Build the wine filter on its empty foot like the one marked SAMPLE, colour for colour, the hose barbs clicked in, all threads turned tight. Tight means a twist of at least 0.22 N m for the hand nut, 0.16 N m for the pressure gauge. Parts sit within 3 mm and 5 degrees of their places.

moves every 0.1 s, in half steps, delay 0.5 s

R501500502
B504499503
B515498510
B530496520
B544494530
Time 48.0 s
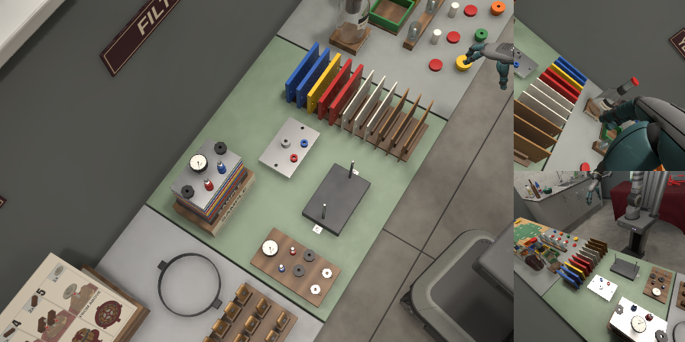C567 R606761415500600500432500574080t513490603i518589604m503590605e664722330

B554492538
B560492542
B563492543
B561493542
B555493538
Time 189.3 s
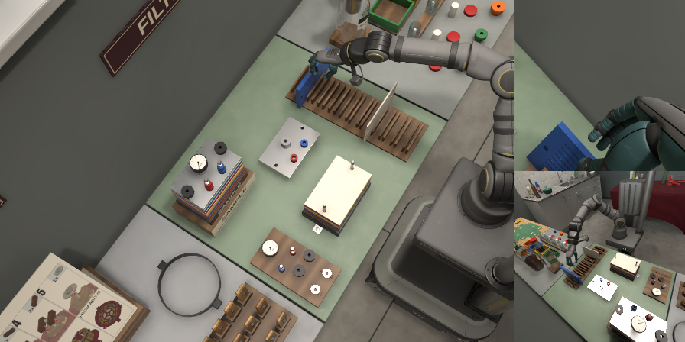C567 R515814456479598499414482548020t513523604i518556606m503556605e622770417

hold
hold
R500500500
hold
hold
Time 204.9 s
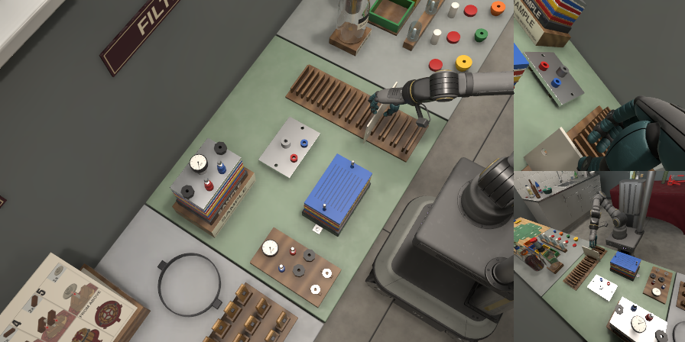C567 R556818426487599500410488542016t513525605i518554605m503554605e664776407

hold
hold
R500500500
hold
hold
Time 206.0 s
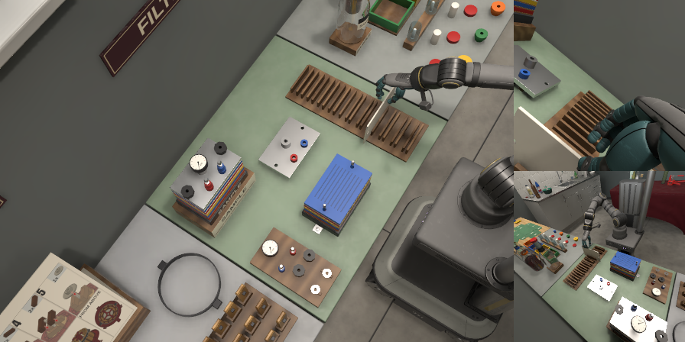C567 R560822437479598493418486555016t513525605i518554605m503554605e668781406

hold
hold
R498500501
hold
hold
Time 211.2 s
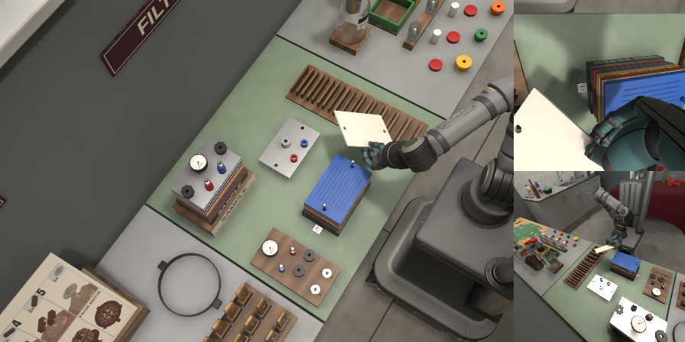C567 R545812395470540586469582451000t514539602i518551606m503549606e633761407

R476506413523470483500
R485512427
R491514449503492498500
R495514470
R499510487500498500500
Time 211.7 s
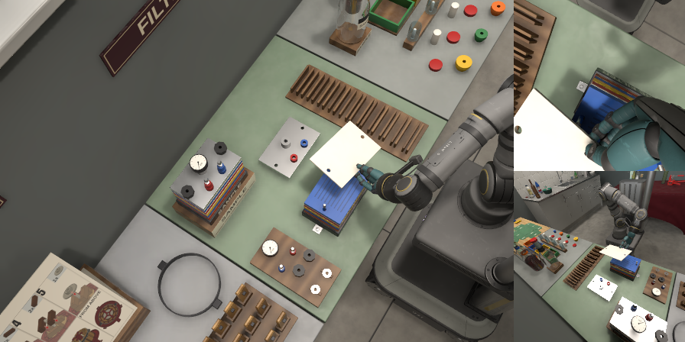C567 R536811378438523575510597479000t514539602i518551606m503549606e620754395

hold
hold
R499500503
hold
hold
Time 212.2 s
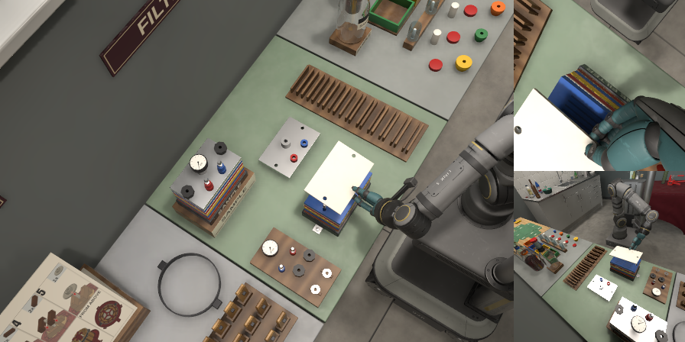C567 R533813366432520570517598489000t514539602i518551606m503549606e617750378

hold
hold
R501500502
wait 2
R501500502498500489500
R501502502495500482500
R501506502496498474500
R501510502495498477500
R501516502495498482500
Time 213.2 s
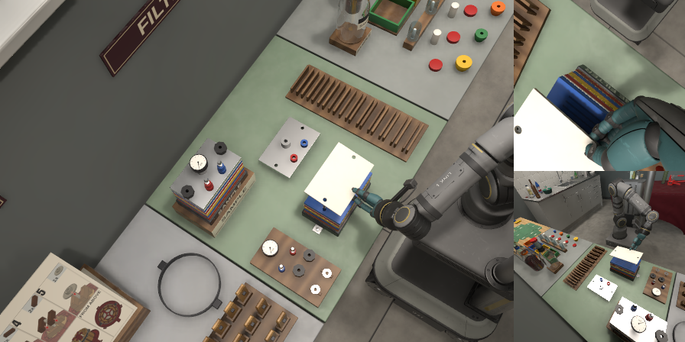C567 R533814365432520570517598489000t514539602i518551606m503549606e617750377

R501520502497500488500
R499522503
R499520503
R499518503e512500455
R499518503e508502464
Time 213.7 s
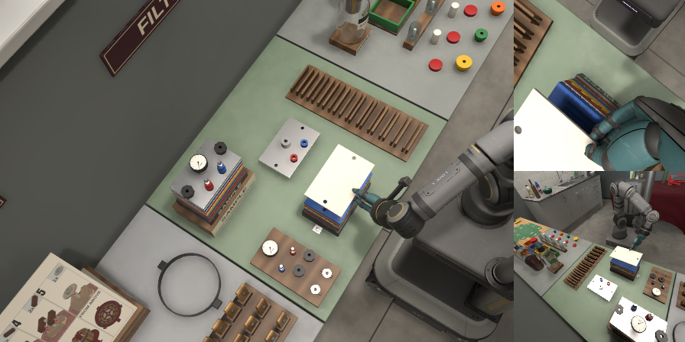C567 R534815365434530569529595487000t514539602i518551606m503549606e616749374

Re503502479
R499508503
hold
hold
hold
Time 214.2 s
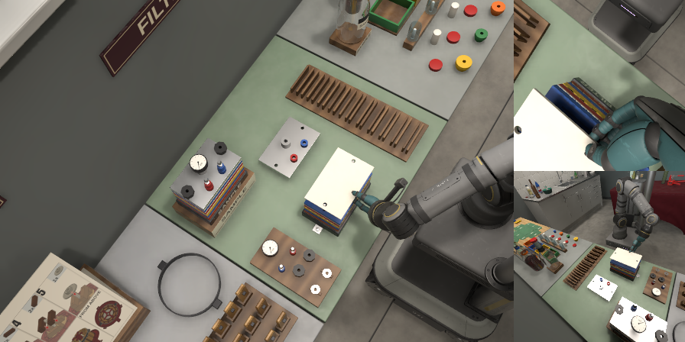C567 R534819365436533569533593486000t514539602i518551606m503549606e619749365

R498498501496500498500
R498498501494500494500
R497500502491500489500
R498502504488498484500
R498504504485498481500
R498502504484500479500
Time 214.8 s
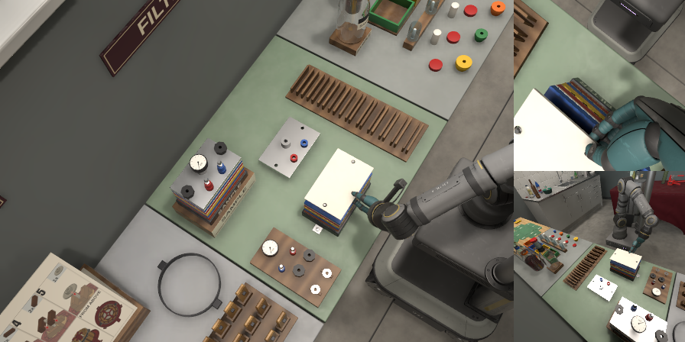C567 R534821365436533569533593486000t514539602i518551606m503549606e619749362

R498500504489500483500
hold
hold
R499500503
hold
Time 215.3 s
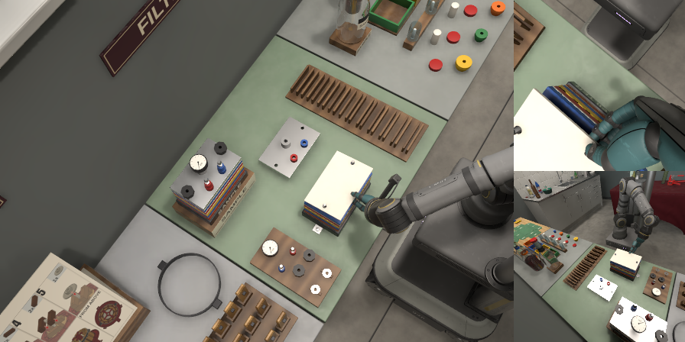C567 R533822365439544566542589480000t514539602i518551606m503549606e619750359

hold
R499502503t500506497i500496499m500499500
Rt501500500i500499500m500499500
R501504502t500499500i500501500m500501500
R503502501t500499500i500502500m500501500
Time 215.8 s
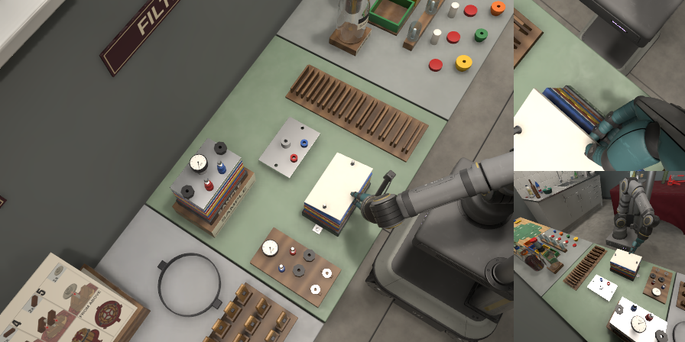C567 R533822365442550564547585477000t514539602i518551606m503549606e618750356

R506500498t499498500i500502500m500502500
R510500494t500498500i500503500m500503500
R515500490t499488501i500507499m500508499
R520502487t499483502i499511499m500512499
R525496487498502501500t499483502i499509500m500509499
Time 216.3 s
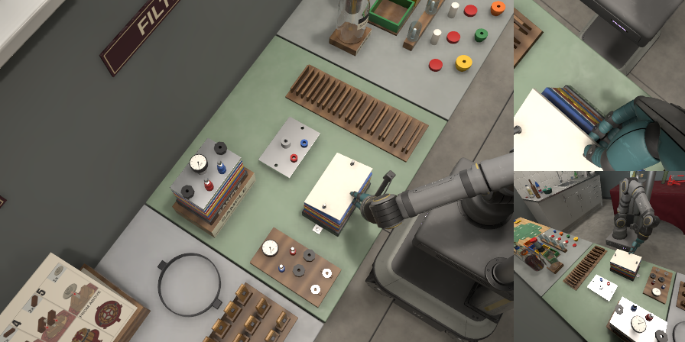C567 R533822366442550564547585477001t515537602i519552606m503550606e618750355

R526490488497508502500t499489501i499504500
R517480501493522507500
R505472516488540515500t500497500i500499500
R491470531480560524500
R483472544474576530500t500499500
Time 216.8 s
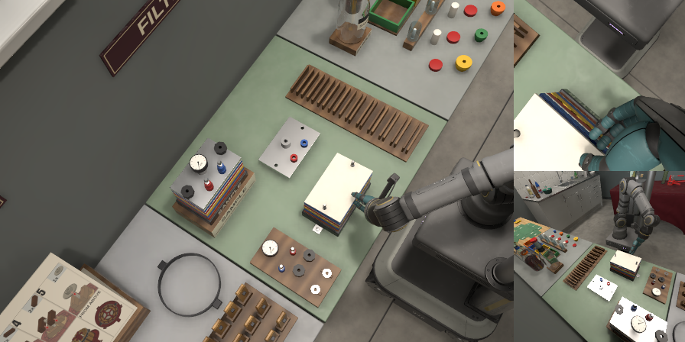C567 R536823364441550564547585477023t514525604i518561605m503560606e619750358

R475478551471584533500
R469484553471588533500e503502434
R464488551472588534500
R460492549472590534500
R454496548470588535500
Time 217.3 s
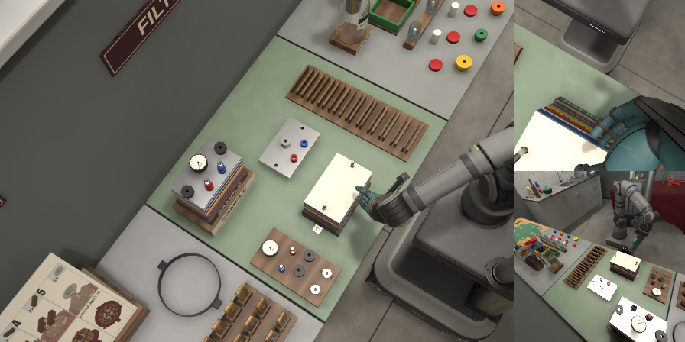C567 R538818365453550572532586461033t513517604i518563605m503563605e618749369

R451500550470588535500
R448502549471588537500
R447506550470590535500
R443508552470588535500
R440512555470588535500
